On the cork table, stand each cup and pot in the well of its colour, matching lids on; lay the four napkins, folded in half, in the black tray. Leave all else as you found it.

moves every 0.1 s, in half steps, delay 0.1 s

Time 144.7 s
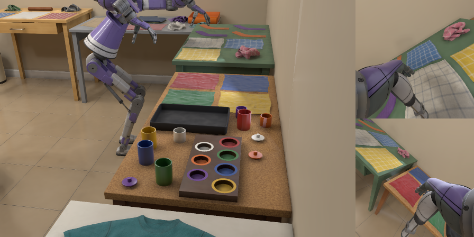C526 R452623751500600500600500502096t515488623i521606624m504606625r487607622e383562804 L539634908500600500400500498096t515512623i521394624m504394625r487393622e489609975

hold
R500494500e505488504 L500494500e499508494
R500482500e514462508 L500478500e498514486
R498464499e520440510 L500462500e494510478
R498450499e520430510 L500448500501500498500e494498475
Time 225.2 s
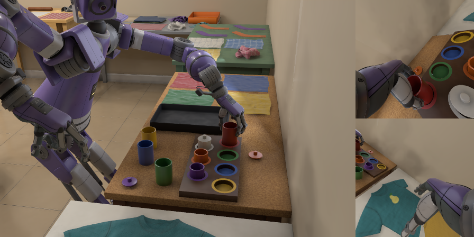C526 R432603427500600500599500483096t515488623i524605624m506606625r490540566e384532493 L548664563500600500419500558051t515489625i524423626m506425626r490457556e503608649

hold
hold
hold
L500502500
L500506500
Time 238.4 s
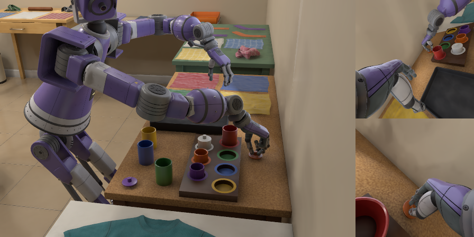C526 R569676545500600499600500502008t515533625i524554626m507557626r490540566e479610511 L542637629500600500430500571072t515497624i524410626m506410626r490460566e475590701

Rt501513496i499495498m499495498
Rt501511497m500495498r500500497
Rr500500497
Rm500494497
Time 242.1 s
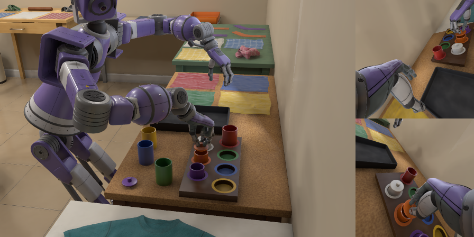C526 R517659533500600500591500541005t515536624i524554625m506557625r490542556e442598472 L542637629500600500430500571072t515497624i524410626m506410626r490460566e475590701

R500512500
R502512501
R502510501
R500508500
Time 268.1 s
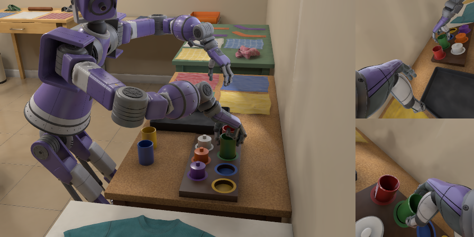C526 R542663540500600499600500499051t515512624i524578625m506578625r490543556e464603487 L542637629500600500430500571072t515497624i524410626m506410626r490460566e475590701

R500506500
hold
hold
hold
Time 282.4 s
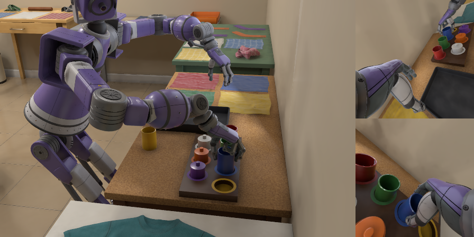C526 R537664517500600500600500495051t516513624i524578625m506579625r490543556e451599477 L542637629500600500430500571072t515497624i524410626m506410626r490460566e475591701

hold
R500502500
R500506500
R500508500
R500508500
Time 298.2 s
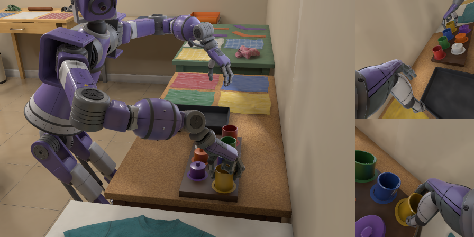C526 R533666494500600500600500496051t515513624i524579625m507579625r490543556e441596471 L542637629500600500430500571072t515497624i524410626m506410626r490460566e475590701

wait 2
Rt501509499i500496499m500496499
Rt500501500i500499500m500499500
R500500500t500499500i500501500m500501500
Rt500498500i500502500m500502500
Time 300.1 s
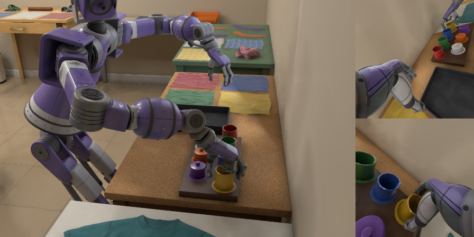C526 R533664494500600500600500496073t515503624i524591625m507591625r490540566e440596471 L542637629500600500430500571072t515497624i524410626m506410626r490460566e475590701

R499444502e492474494
R495442506500498500500t500495500i500505500m500506500
R488448513500492500500t500489500i500511500m500511500
R480454520500484500500t500486499i500512500m500515500
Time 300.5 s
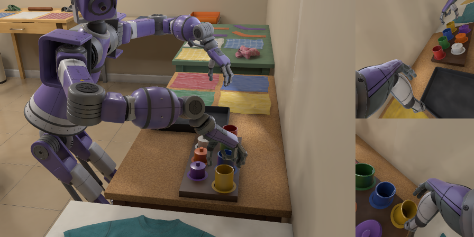C526 R533653494500600500600500496075t515502624i524592625m507592625r490540566e439591470 L542637629500600500430500571072t515497624i524410626m506410626r490460566e475591701

R471460529500478500500
R469468532500476500500i500504499
R471474529500478500500
R478480523500482500500
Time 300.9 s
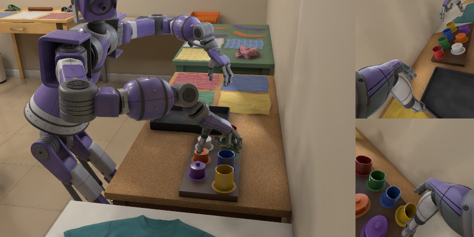C526 R527645499501600499600499510096t515488623i524604625m507606625r490540566e434589468 L542637629500600500430500571072t515497624i524410626m506410626r490460566e475590701

R484488515502488501500
R491494508502492501500
R498498503
hold
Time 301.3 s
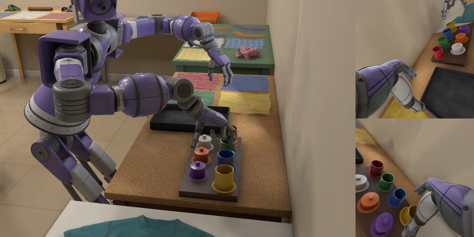C526 R524642503501600500598499519096t515488623i524605624m507607625r490540566e432588467 L542637629500600500430500571072t515497624i524410626m506410626r490460566e475590701

hold
R500500500
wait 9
Lt500501500i500499500
Lt500505500i499494500m500497500r500502508
Lt500510500i498492500m499491500r499498529
Lt500513499i497488499m498487500r498469552
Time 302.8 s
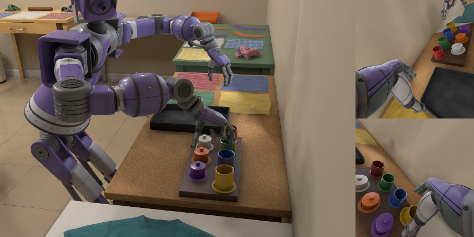C526 R524642503500600500598500520096t515488623i524605624m507607625r490540566e432588467 L542637629500600500430500571078t515500624i523406626m506408626r490461571e475590701

Lt500510498i498493499m498487499r498442547
Li499494499r499442526
Lr499460504
Lm500499500r500482498
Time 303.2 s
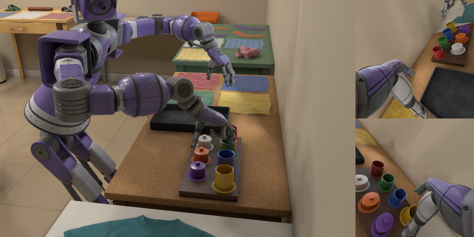C526 R524642503500600500598500520096t515488623i524605624m507607625r490540566e432588467 L542637629500600500430500571096t515511623i521396625m504394625r488405624e475590701

hold
Lr500497499
hold
Ri499500500m499500500r500500502
Ri498500500r500497516
Ri497500500m498500500r498517544
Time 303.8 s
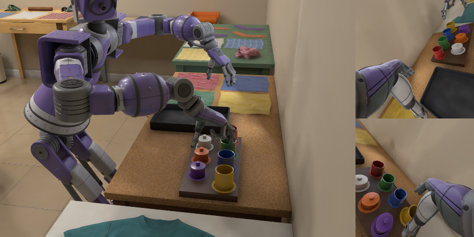C526 R524642503500600500598500520096t515488623i524605624m507607625r490540566e432588467 L542637629500600500430500571096t515512623i521395624m504393625r488393622e475590701

Rm498500500r497549553
Ri499500500r497566537
Rr500546513
Rr500521499
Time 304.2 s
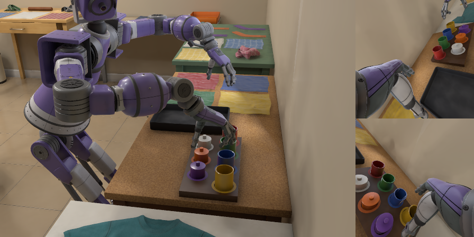C526 R524642503500600500598500520096t515488623i521606624m504607625r487581623e432588467 L542637629500600500430500571096t515512623i521395624m504393625r488393622e475590701

Rr500510498
hold
hold
Rr500501500 B500502500
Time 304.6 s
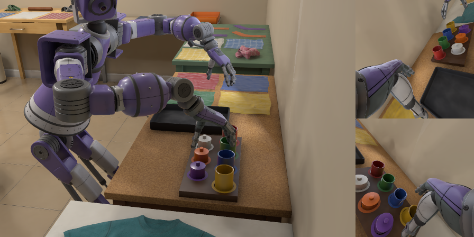C526 R524642503500600500598500520096t515488623i521606624m504607625r487606622e432588467 L542637629500600500430500571096t515512623i521395624m504393625r488393622e475590701

B499505500
B498510500
B497515500
B496520500
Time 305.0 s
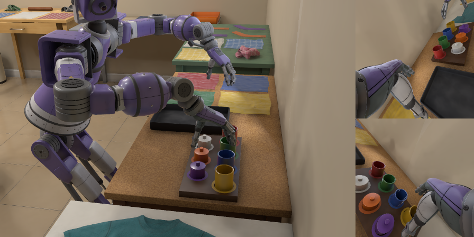C526 R524642505500600500598500520096t515488623i521606624m504607625r487607622e432588471 L542637632500600500430500571096t515512623i521394624m504393625r488393622e475590705

B496524500
B495527499
B495531499
B494534500
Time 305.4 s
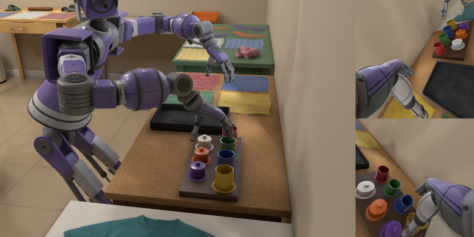C526 R524642514500600500598500520096t515488623i521606624m504607625r487607622e432588479 L542637640500600500430500571096t515512623i521394624m504393625r488393622e475590712

B494535500
B493537500
B493539499
B493540500
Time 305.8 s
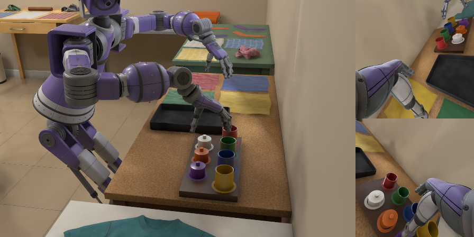C526 R524642529500600500598500520096t515488623i521606624m504607625r487607622e432588493 L542637655500600500430500571096t515512623i521394624m504393625r488393622e475590727

B493539500
B493540500
B493538499
B493537499
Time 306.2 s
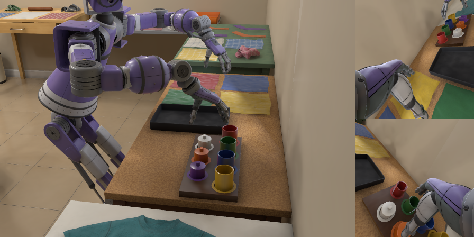C526 R524642548500600500598500519096t515488623i521606624m504607625r487607622e431588514 L542637674500600500430500571096t515512623i521394624m504393625r488393622e475590748

B494535500
B494533500
B495530500
B495526500
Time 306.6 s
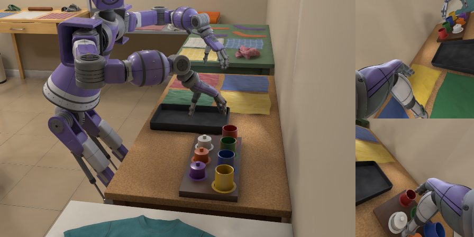C526 R524642560500600500598500519096t515488623i521606624m504607625r487607622e431588525 L542637687500600500430500571096t515512623i521394624m504393625r488393622e475590759

B496523500
B496519500
B497514500
B498510500
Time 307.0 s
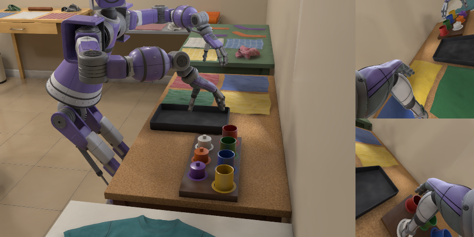C526 R523642571500600500598500519096t515488623i521606624m504607625r487607622e431588535 L542637697500600500430500571096t515512623i521394624m504393625r488393622e475590769

B499506500
hold
hold
hold
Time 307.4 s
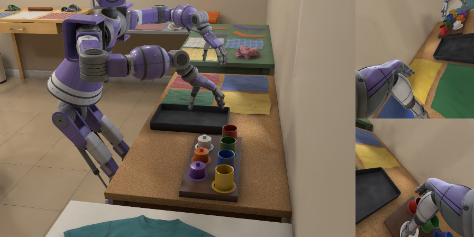C526 R523642574500600500598500519096t515488623i521606624m504607625r487607622e431588538 L542637700500600500430500571096t515512623i521394624m504393625r488393622e475590772

hold
hold
hold
hold
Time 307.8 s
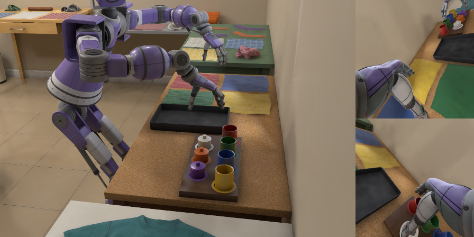C526 R523642573500600500598500519096t515488623i521606624m504607625r487607622e431588538 L542637700500600500430500571096t515512623i521394624m504393625r488393622e475590772

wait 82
R496502509500496500500t500507501i500495501m500498500r500498500 L498502499500502500500t500492502i500506501m500503500r500502500
R492502521500492500500t500513501i500489501m500492500r500492500 L498504496500504500500t500486502i500512501m500509500r500508500
R487504538500488500500t500516501i500486501m500488500r500488500 L498508493500506500500t500483501i500515501m500513500r500512500
R483506550500482500500t500513500i500488500m500488500r500489500 L496510492500508500500t500487500i500512500m500513500r500512500
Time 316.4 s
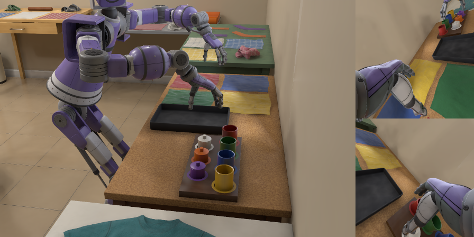C526 R522642576501600500597500523087t515497624i521597626m504602625r487602622e431588538 L542637699500600500431500573086t515502624i521404625m504399625r488398622e475591772

R474510568500476500500t500513500i500489500m500488500r500488500 L496514489500512500500t500489500i500512500m500513500r500512500
R470512580500472500500t500513500i500489500m500488500r500488500 L494516488500514500500i500512500m500512500r500512500
R466512589500468500500t500508500i500489500m500488500r500488500 L492520484500518500500t500492500i500506500m500512500r500512500
R466512589500468500500t500505500i500496500m500489500r500489500 L492522481500520500500i500505500m500505500r500510500
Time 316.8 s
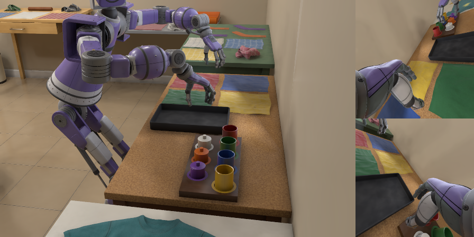C526 R517644591501600500592500540056t515513624i521582626m504586625r487586622e433589538 L541640697500600500438500578057t515489624i521419625m504416625r488414622e476592771

R467512588500468500500t500502500i500496500m500495500r500495500e528500509 L490522480500520500500i500503500m500505500r500505500
R468512591502468501500t500499500i500499500m500500499r500496500 L490524480500522500500t500502500i500501500m499500500r500503500
R466512592502468501500t500504500i500495500m500500499 L490526480500522500500t500497500i500503500m500502500
R466512592500468500500t500501500i500499500m500498500 L491524478500522500500t500499500i500501500m500502500
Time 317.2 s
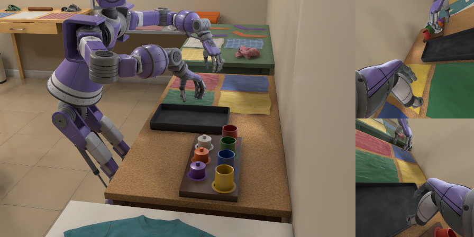C526 R510647609501600500580500560048t515515624i521578626m504580625r487578622e438590540 L539645693500600500451500587050t515486624i521422625m504421625r488422622e478594769

R465514591500468500500t500503500i500498500m500498501 L490524477500522500500t500496500i500502500m500501500
R467514588500468500500t500499500i500501500m500498501 L490524480500522500500t501491499i500505499m500503500
R466512589502468501500m500499500 L490526480500522500500t500499500i500499500m500501500
R466512592502468501500 L491526478499524502500i500499500
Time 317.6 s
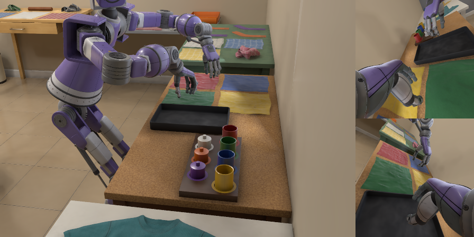C526 R503649628501600500564500576044t515517624i521576626m504577626r487577622e448593545 L537650688500600500465500594040t515480624i521426625m504423625r488422622e481597766

R468514591500468500500e561510543 L491526478500524500500
R469516592500468500500e563510549 L491524478500522500500i500499500
R471516593500472500500e564514555 L490526480500522500500t500501500
R472520591500476500500 L490526480500522500500
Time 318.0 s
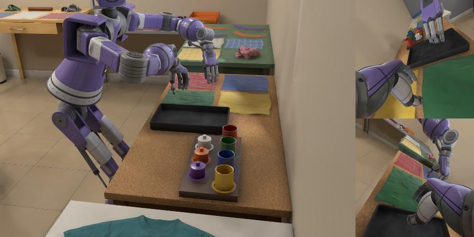C526 R496652647500600500546500589045t515517624i521576626m504577625r487577622e460596553 L535655684500600500481500598044t515482624i521423625m504423625r488422622e484599763

R475522591500480500500 L492524481500522500500
R479522592502482501500 L492520484498520499500
R479522592502482501500 L492520487500516500500
R479524592500482500500e546522579 L494518491500514500500
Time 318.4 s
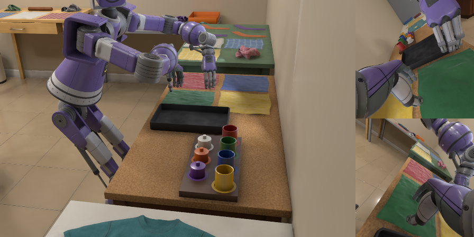C526 R492657666500600500532500595045t515517624i521576626m504577625r487577622e473601567 L533660680500600500496500600045t515483624i521423625m504423625r488422622e486603759

R478522586500484500500e540518580 L496522492
R483522577501486498500e531518573 L498526493
R486528559501488498500 L498530496
R490534540500492500500 L498528499e504502495
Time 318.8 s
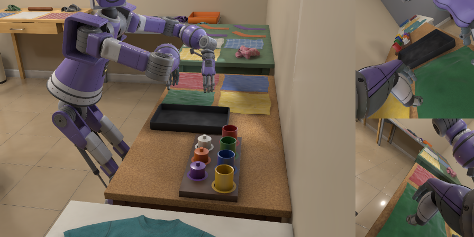C526 R487661683500600500521500598045t515517624i521576626m504577625r487577622e481605583 L532665679500600500501500600045t515483624i521423625m504423625r488422622e487605757

R496540519 L500528500e502504497
R498542509 L501524498
R500536500 L500520500
R500526500 L500512500
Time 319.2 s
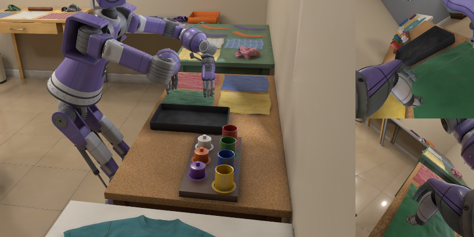C526 R486670687500600499519501598045t515517624i521576626m504577625r487577622e482611589 L532671678500600500501500600045t515483624i521423625m504423625r488422622e488607756

R501514498
L500502500
hold
hold
R500506503 L500508500
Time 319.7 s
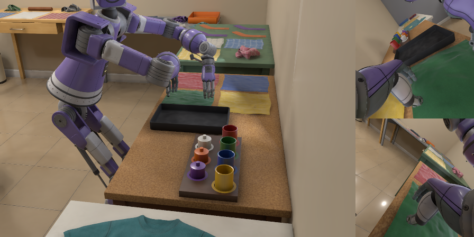C526 R487672687500600500519500598045t515517624i521576626m504577625r487577622e481613589 L532672679500600500501500600045t515483624i521423625m504423625r488422622e488607756

R504514505 L501516498
R502520507 L502520497
R504520505 L502520497
R502518504 L501518498
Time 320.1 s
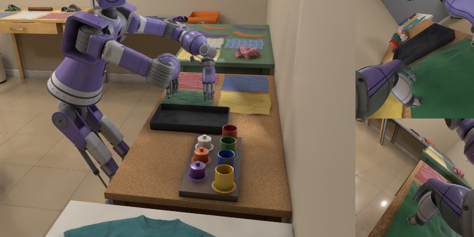C526 R487675688500600499519501598045t515517624i521576626m504577625r487577622e481614590 L533675678500600500501500600045t515483624i521423625m504423625r488422622e488609755

R502514504 L500514500
R500510503 L500510500
R500510500 L500510500
R500510500 L500510500
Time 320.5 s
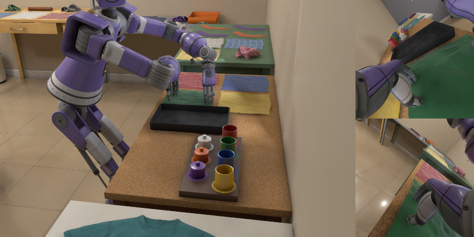C526 R487678688500600500519500598045t515517624i521576626m504577625r487577622e480616591 L533678678500600500501500600045t515483624i521423625m504423625r488422622e488610754

R500508500 L500508500
R500504500 L500506500
hold
hold
R500504500503500500500 L502504501499500502500
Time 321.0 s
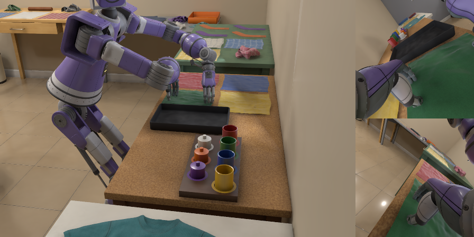C526 R487679688500600500519500598045t515517624i521576626m504577625r487577622e480617591 L533679678500600500501500600045t515483624i521423625m504424625r488422622e488611754

Rt500503500i500498500m500498500r500498500 L502506501497500500500t500498500i500502500m500502500r500503500
R501504498503500500500t501506500i500497500r500494500 Lt500494500i500503500m500501500r500506500
Rt501512499i500493499m500497500 L499506502t500487498i500506499m500503499
Rt502517497i500491498m500496499r500495500 Lt501482497i500509499m500504499r500504500
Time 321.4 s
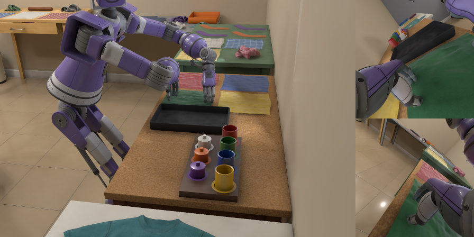C526 R487679688500600501519499598043t515517624i521574626m504575625r487574622e480617591 L533679678500600499501501600043t516483624i521426625m504425625r488426622e488611754

R502506501t502519496i500491498m500495499r500497500 Lt501484497i500507499r500503500
Rt501515497i500493499m500494499r500496500 Lt501484497i500507499m500505500r500503500
Rt500506499r500496500 Lt500498500i500503500r500505500
Rt500498501i500499500m500497500r500496500 Lt499512503i500495501m500499501r500498500
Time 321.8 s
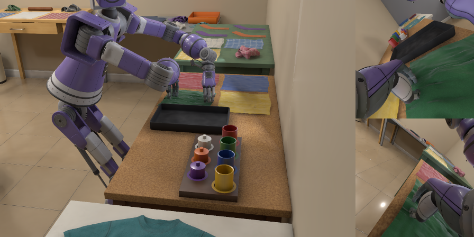C526 R487679689501600502519498598016t516536621i521564624m504569624r487568622e480618591 L533679678500600498501502600017t516464621i521434624m504430624r488431622e488611754

Rt500496502i500500501m500498501r500496500 Li500493502
Rt500495502i500501501r500497500 Lt499508502i500495502m500500501r500499500
Rt499495502i500502501m500500501r500499500 Lt499506501r500501500
Rt499493502i500503501m500499501r500503500 Lt499502501i500500501r500503500
Rt499493502i500503501 Lt500499501i500502500r500505500
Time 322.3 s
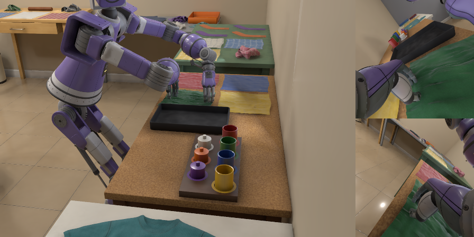C526 R487679689501600502519498598018t516533623i521564625m504568625r488564622e480618591 L533679678500600498501502600027t516472624i521431626m504430625r488430622e488611754

Rt499492502 Lt500491498i500506498m500502499r500506500
Rt499492502 Lt501485496i500510497m500505499
Rt499492502 Lt501487497m500504499r500503500
Rt499491502 Lt499507502i500497502m500501501r500497500
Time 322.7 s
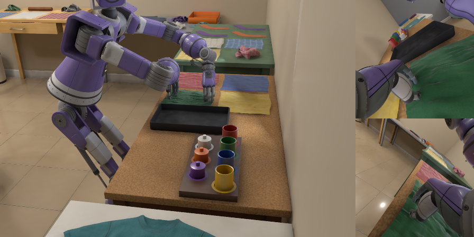C526 R487679689501600502519498598021t515531624i521566625m504567626r487567622e480617591 L533679678500600499501501600018t516467623i521437624m504432625r488436622e487611754

Rt499491501 Li500494502m500500501
Rt500499500i500498499m500498499r500495500 Lt499509502r499500500
Rt500505499i500496499m500497499r500493500 Lt500499500i500499500r500505500
Rt501510498i500494499m500496499 Lt500494499i500503500m500501500
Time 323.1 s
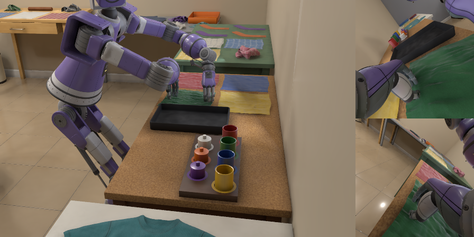C526 R487679689501600502519498598023t515529624i521567625m504567626r487566622e480617591 L533679678500600498501502600018t515468623i521436625m504433625r488433622e488611754

Rt501513497i500493499m500497499
Rt501511497i500495499m500498499
Rt500493502i500503501m500501501r500504500 Lt500507501i500498500m500502500r500497500
Rt499487503i500505501
